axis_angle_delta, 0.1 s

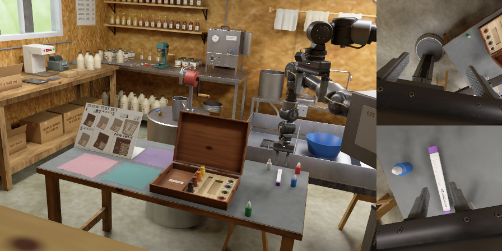R 82 -599 102, 9 11 -99, 77 -64 0, 39. L 452 -70 654, 0 0 -100, 0 -100 0, 110. Base. Camera 1311 874 924, -38 -87 -32, -92 38 6

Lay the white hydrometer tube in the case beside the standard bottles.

right position: -0.6 -0.6 -2.3; rotation: -0.76 0.65 0.00 4.7; gripper: 3.6
left position: 0.0 0.0 0.0
